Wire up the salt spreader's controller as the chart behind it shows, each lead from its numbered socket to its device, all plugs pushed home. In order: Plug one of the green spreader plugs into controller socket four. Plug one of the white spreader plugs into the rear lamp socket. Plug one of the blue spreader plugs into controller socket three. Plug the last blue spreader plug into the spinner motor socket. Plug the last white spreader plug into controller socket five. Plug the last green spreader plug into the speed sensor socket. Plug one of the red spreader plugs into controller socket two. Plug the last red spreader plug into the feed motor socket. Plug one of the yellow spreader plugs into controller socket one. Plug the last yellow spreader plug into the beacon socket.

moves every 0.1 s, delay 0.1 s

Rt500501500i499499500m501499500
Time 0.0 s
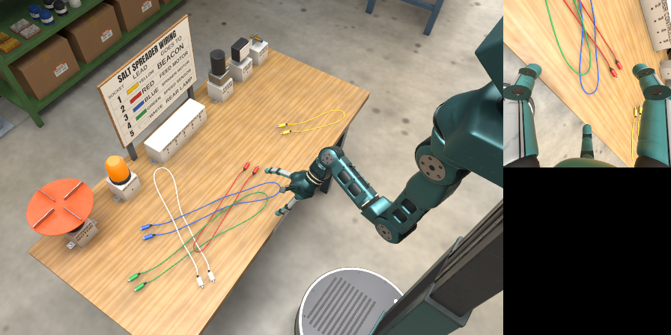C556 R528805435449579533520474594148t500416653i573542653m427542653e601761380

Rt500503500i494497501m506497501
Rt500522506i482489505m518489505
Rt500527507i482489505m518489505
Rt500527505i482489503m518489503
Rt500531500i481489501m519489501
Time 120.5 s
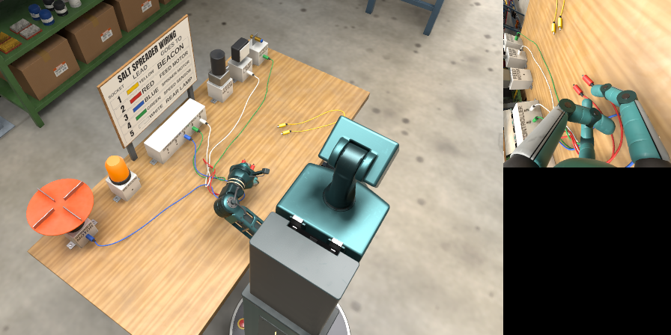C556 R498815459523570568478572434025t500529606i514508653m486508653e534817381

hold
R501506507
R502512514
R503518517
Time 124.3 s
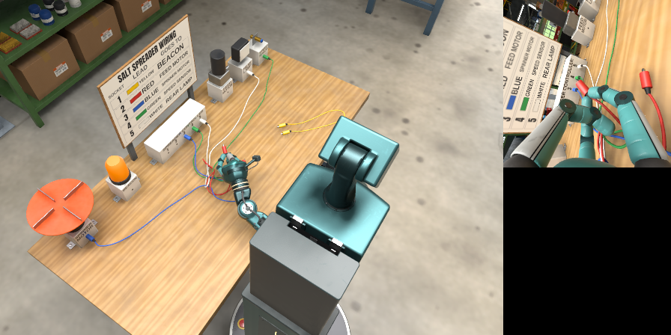C556 R475809474463529588507595471017t500529605i509505651m491505651e548819375

R472504509499480493500
R477505508497484494500
R479502507497486495500
R477503508495486493500
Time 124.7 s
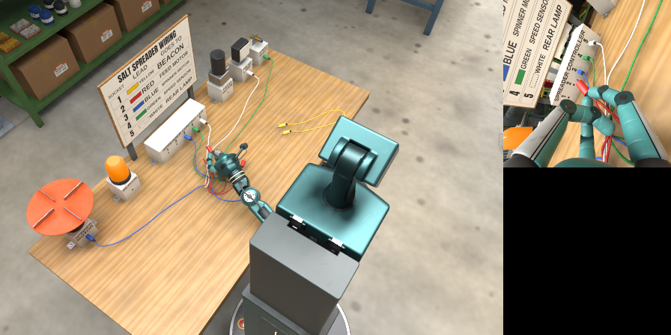C556 R462812477442537573526593474017t500528605i510505651m491505651e543818382

R474508511492485490500
R472512513488486488500
R472513513486487487500
R473512513486489487500
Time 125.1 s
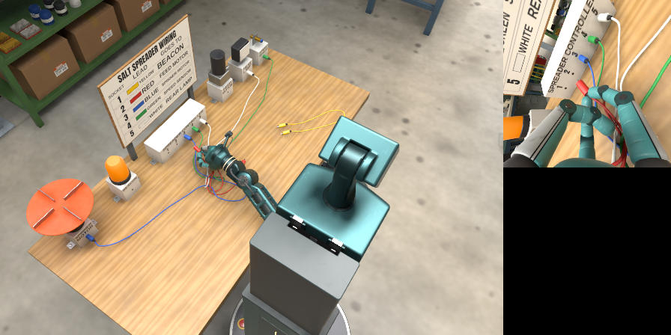C556 R450817482436556553547582468017t500529605i510505651m491505651e535814395

R477509512489493490500
R483506509492496493500
R491503504495498496500
R497500501
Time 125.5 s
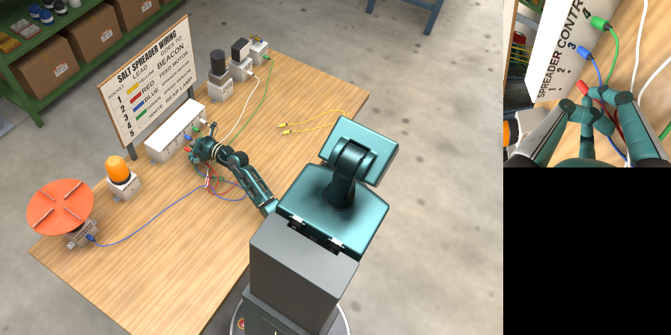C556 R443820486440570540558572461017t500528605i510506651m491505651e527807405

hold
hold
R494500504502499503500
R489501507504498505500
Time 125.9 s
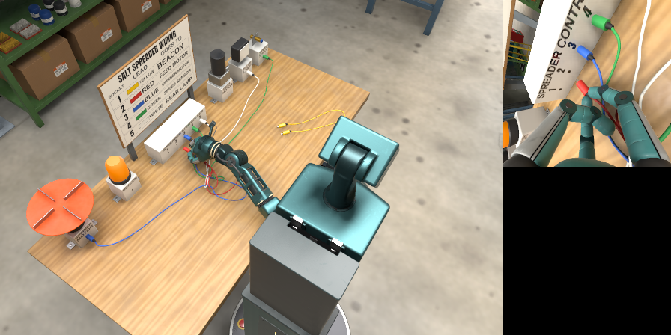C556 R442820486440569539558572462017t500528605i510506651m491505651e527807405

R489501508
R492500506
R494499503
R496499503
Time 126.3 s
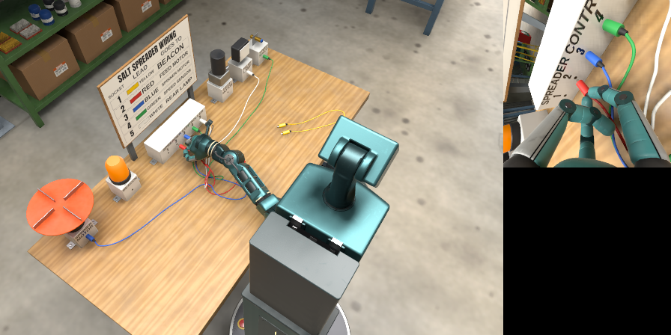C556 R438820489437566541556575465017t500529605i510506651m491505651e525806408

R496500503
R496500503
R495500503
R494498503
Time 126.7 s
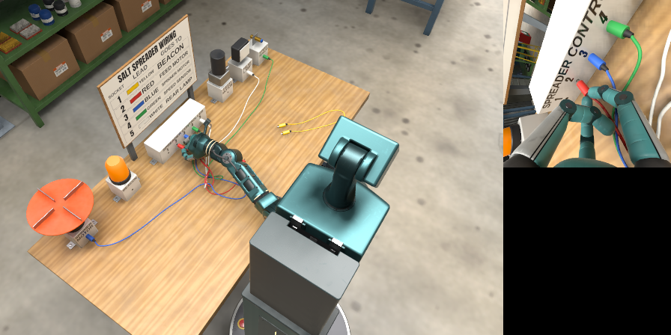C556 R436820490437566541556575465017t500528605i510506651m491505651e524804409

R493498504
R492499505
R491499506
R490499506
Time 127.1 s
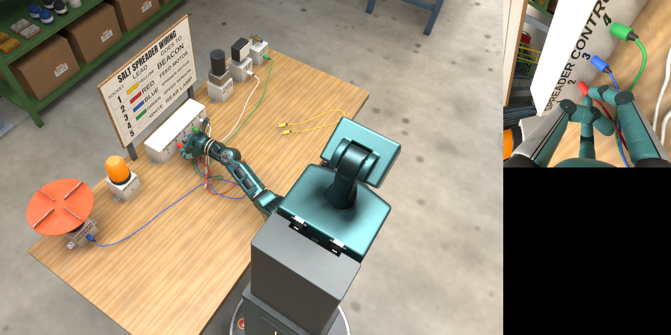C556 R435820491437566540556575465017t500529605i510506651m491505651e522802411

R492499505t500501500
Rt500501501
R497498502
R500498500t500500502
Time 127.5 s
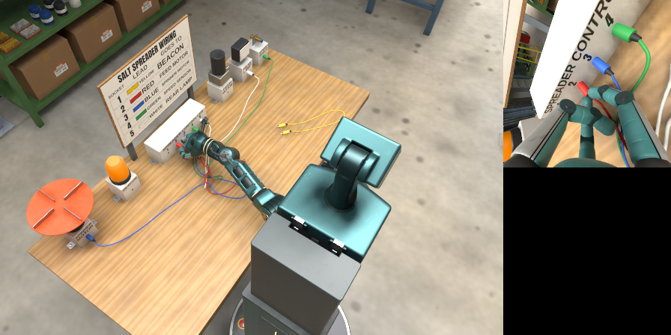C556 R434820491437566540556575464018t500529605i510506651m491505651e521802411

R501499499t500500501
R502499499
hold
hold
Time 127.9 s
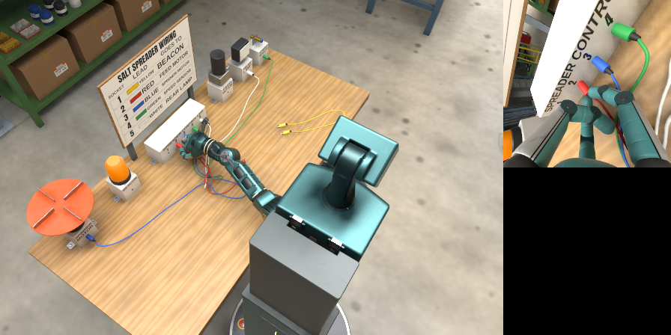C556 R435820491437566541556575465017t500530606i510506651m491505651e522803410

Rt500500498i506504500m494503500
R501500499i508504499m492504499
R501500499t500500499
Rt500500501i505503501m495503501
Rt500500502i500500502m500500502
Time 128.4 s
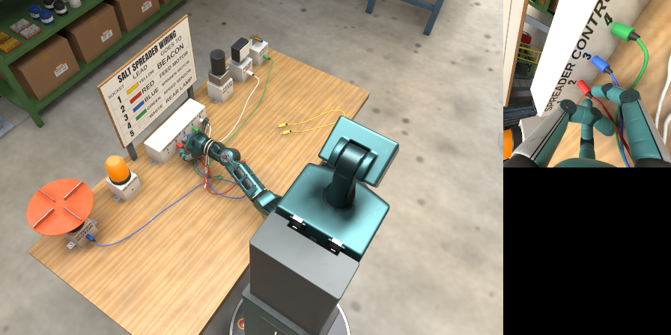C556 R435820491437566541556575465026t500530605i516509650m486508650e522803410

Ri498499502
Ri497498501m502499501
hold
hold
R501495499
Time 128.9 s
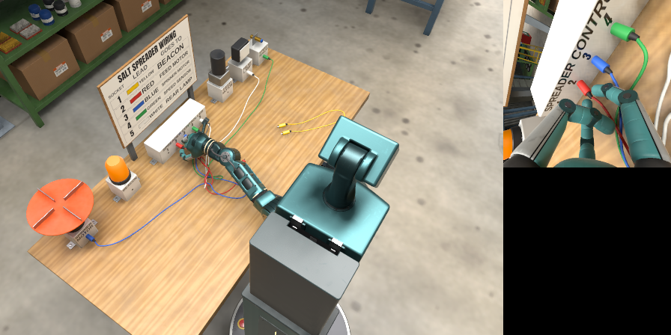C556 R435820491437566541556575465026t500530607i515508652m485508652e522803410

R503488498
R507482495
R512479493500500501500
R516484491503501503500
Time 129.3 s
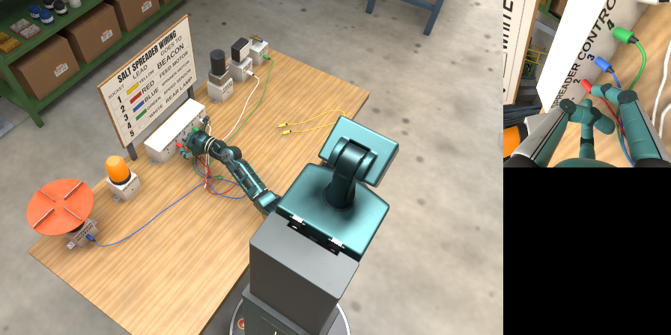C556 R436816490437566541555575465025t500530607i514508652m486508652e523804409

R518491488507503506500
R522495484511507510500
R524496482513510512500
R520499486510510509500
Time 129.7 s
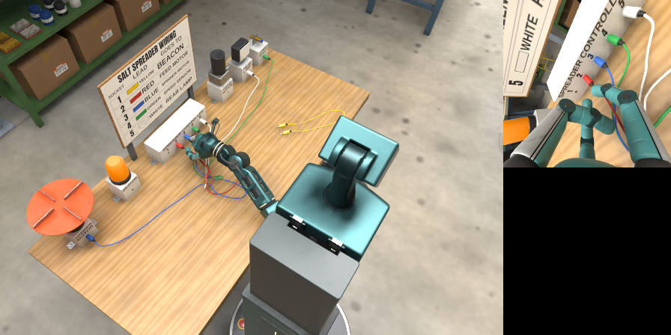C556 R444810485434556550547583470025t500530607i514508652m486508652e530811401

R514500491506508506500
R509500494505506504500
R509501494504506504500
R511502494503506503500
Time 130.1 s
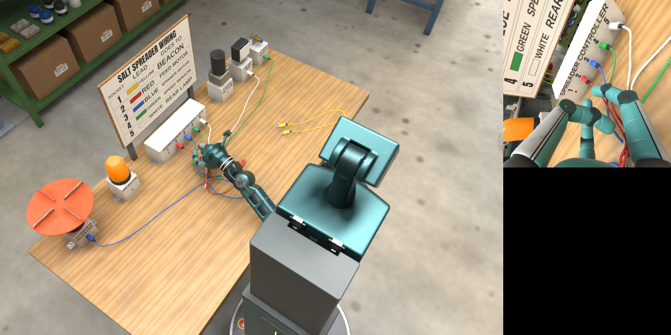C556 R451809481436542564535590475025t500530607i514508652m486508652e537815391

R511500493503506503500
R508497492504505504500
R506497493504505504500
R508501494502506503500
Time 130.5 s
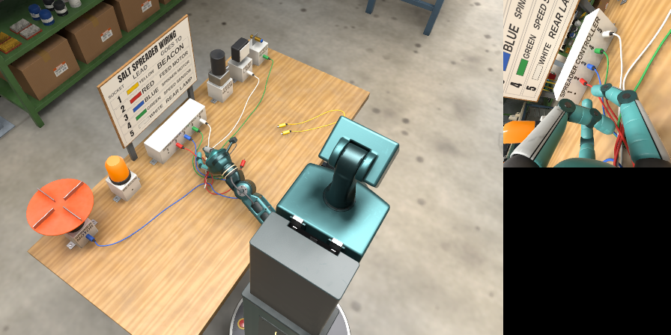C556 R456809477440535572527594477025t500530607i514508652m486508652e540817385

R509501495501506502500
R509501495501506502500
R509500495501506502500
R508501494501507502500
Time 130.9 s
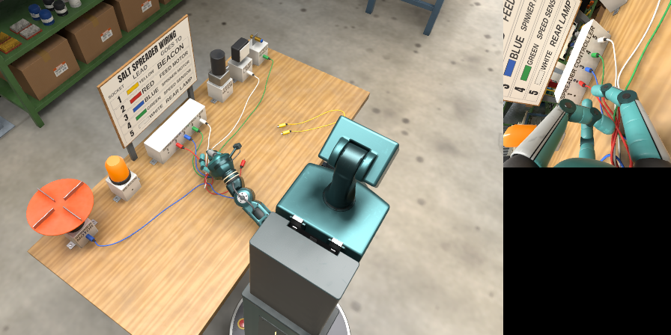C556 R460809475445531578521595477025t500530607i514508652m486508652e543818381

R513500491501511503500
R521500486500517505500
R527501483497522505500
R528501484494524503500
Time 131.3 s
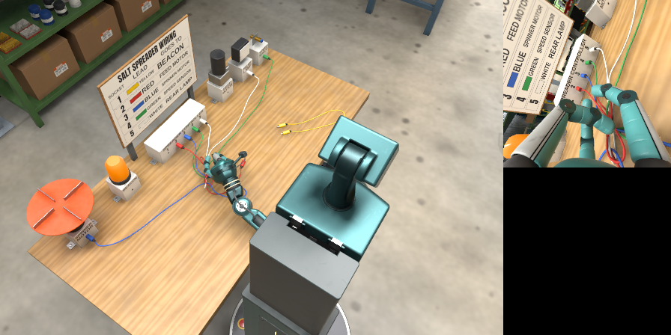C556 R466809472457528586513596475025t500530607i514508652m486508652e545819378

R526502486490524502500
R523503488487524502500
R521504491484523501500
R519503493482522500500
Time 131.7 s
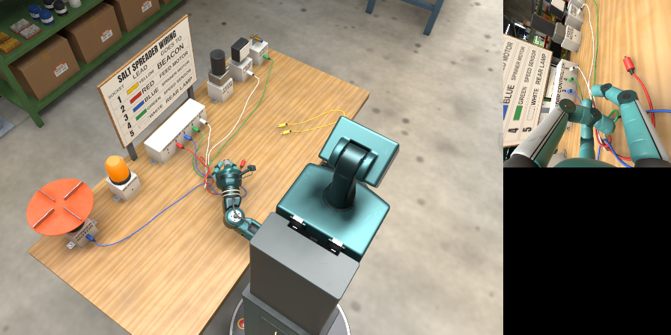C556 R479811465491541591496591458025t500530606i514508652m486508652e540818377

R516504496482520500500
R512504499482517499500
R509505503485514498500
R506506505489511497500
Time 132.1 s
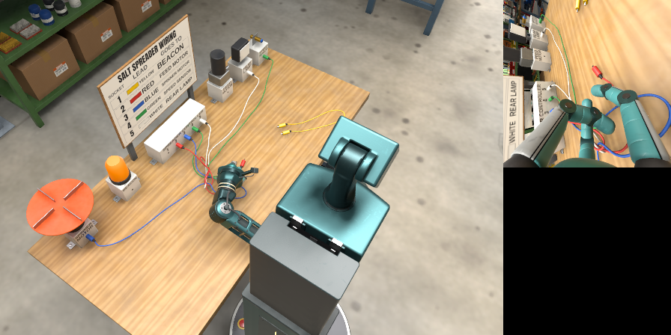C556 R486813463512561578483579441025t500530607i514508652m486508652e531816381

R504505504493506498500
R502501502497502499500
hold
hold
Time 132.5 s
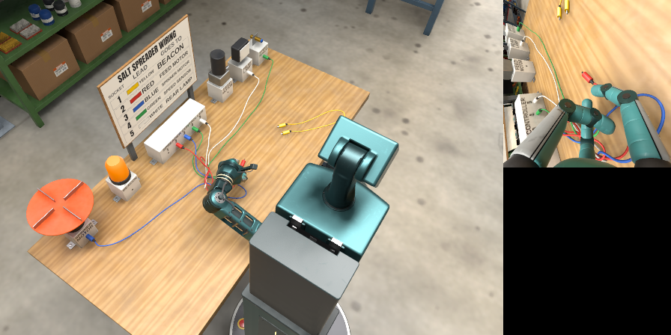C556 R488815464521569569479572434025t500530607i514508652m486508652e526814385

R500501501
R502506508
R504511515500501500500
R505517519
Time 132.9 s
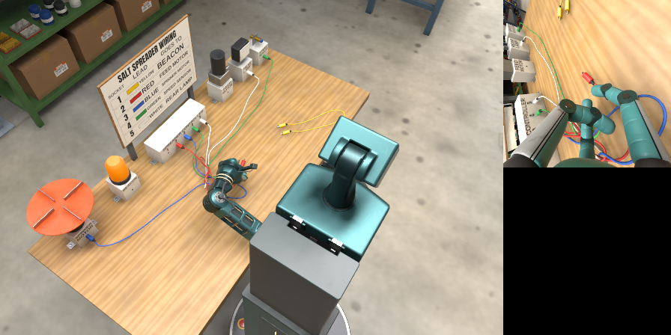C556 R488816465521569569479572434025t500530607i514508652m486508652e526814385

R505521518
R504521513
R502517507
R501512503500500500500
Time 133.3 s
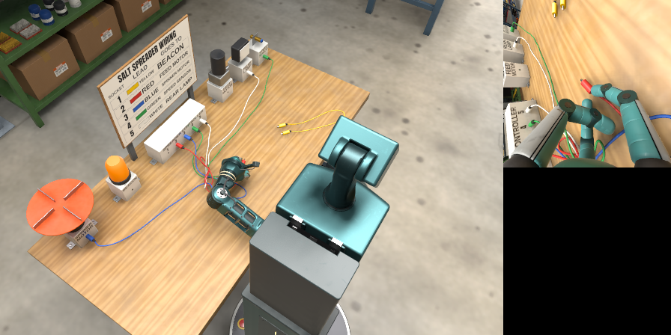C556 R490824473522569569479572434025t500530607i514508652m486508652e528814387

R500508501
R500505500
Ri501500502m500500502
Ri502501502
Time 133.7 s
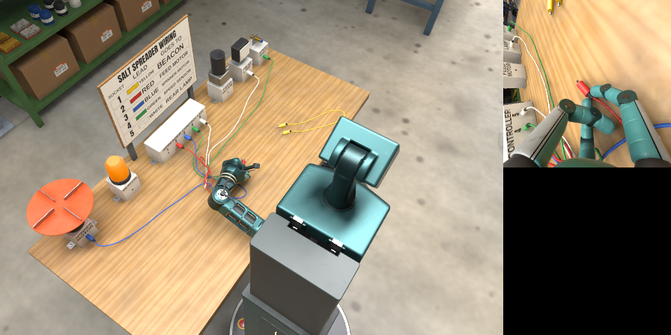C556 R490827473522569569479573435024t500530607i513507652m487508651e528814387

Ri503502503m499501503
Ri504503503m497502503
Rt500500499i488493495m512493494
Ri484491490m516491490
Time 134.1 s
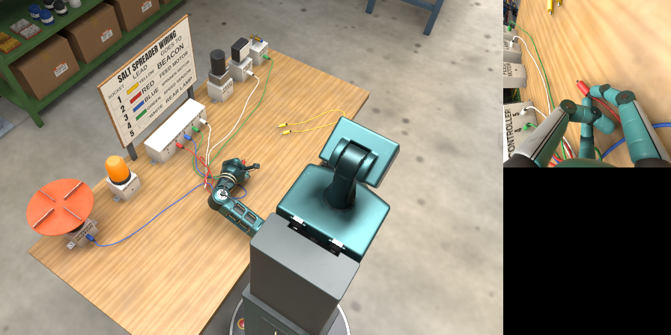C556 R490827473522569569479573435022t500530607i512507653m488507653e528814387

R500504501499500500500i487492491m513492491
Ri490495493m511494493
Rt500500501i490495494
Ri490495495
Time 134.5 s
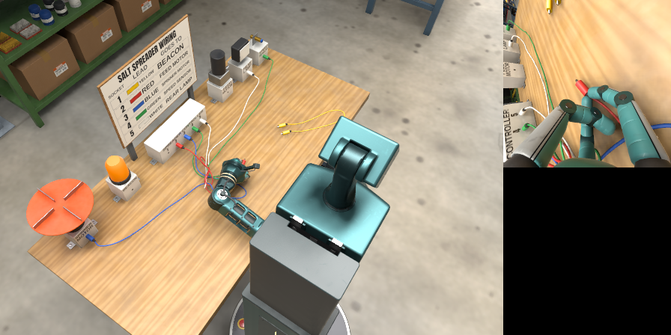C556 R490828473522569569479572434017t500530606i509505651m491505651e528814387

Ri490495495
hold
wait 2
R500497500
R500489500
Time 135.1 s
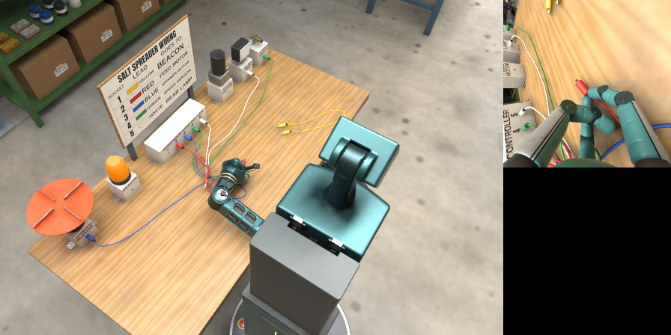C556 R490828473522569569479572434017t500530607i509505651m491505651e528814387

R500474501
R500466500
R501476499
hold
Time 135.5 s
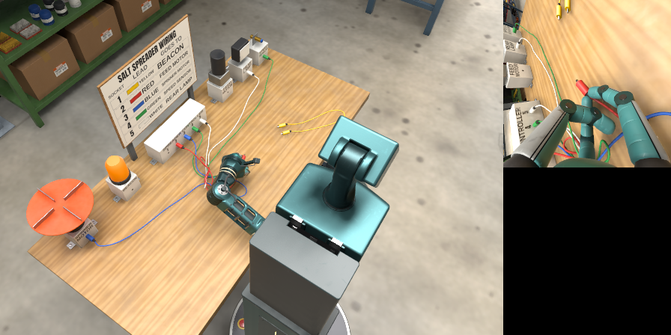C556 R490819473522569568479572434017t500530607i510506651m491505651e526813388

R500499500
Rt500499498
Rt500499497
R500500500 B501500500
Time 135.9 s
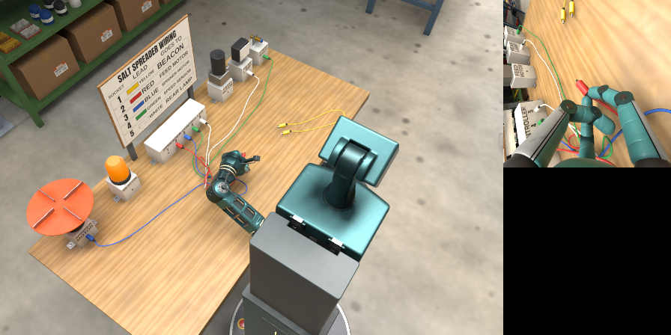C556 R490816473522569568479572434017t500529605i510506651m491505651e526813389

B507500500
B518500500
B530500500
B541500501
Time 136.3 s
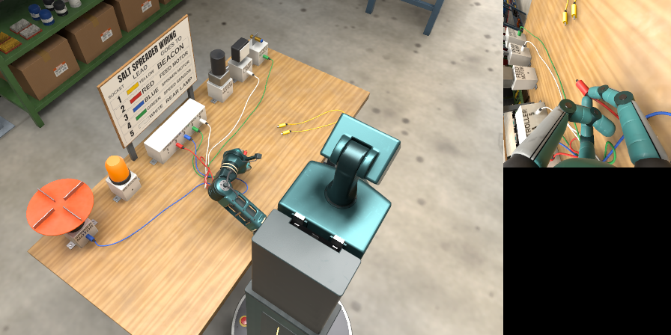C556 R494816478522569569479572434017t500529604i510506651m491505651e530813395

B549500501
B557500501
B562500501
B565500501
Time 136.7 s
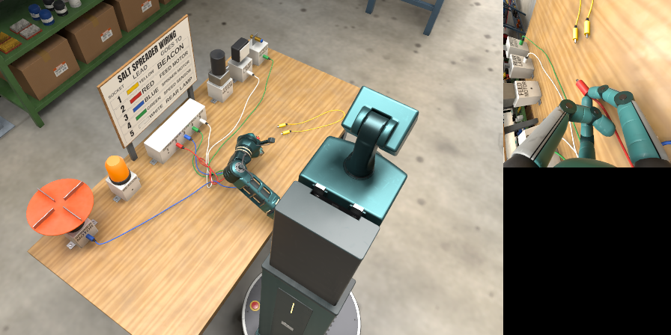C556 R507816498522569569479572434017t500528604i510506651m491505651e543813414

B566500501
B567500501
B564500501
B558500501
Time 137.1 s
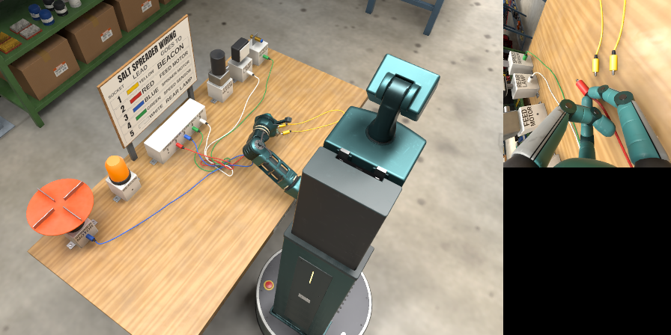C556 R523816522522570569479572434017t500529604i510506651m491505651e559813438

B551500501
B544500501
B533500501
B522500500
